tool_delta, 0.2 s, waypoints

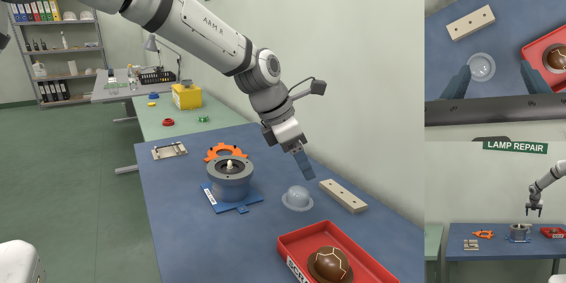R 185 282 474, 47 88 -3, -5 -1 -100, 74. Camera 419, -2 42 91, 100 4 0

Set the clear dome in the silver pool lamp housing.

R484467524503497495500
